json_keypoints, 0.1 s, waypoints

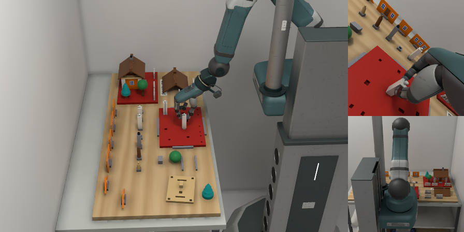R 45 463 86, -1 4 -100, 1 100 4, 5, tips 15 33 124, 15 60 126, 7 44 70. Base. Camera -1356 550 1118, 81 -3 -59, -4 -100 -1
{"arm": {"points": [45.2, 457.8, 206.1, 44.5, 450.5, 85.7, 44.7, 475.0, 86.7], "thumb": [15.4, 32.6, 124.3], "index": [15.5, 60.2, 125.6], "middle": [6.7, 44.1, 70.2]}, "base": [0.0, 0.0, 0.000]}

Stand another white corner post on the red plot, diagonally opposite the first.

{"arm": {"points": [45.3, 457.7, 202.1, 44.5, 452.7, 81.8, 44.7, 472.7, 82.6], "thumb": [15.4, 35.1, 124.4], "index": [15.8, 57.7, 124.9], "middle": [6.6, 44.0, 70.0]}, "base": [0.0, 0.0, -0.001]}
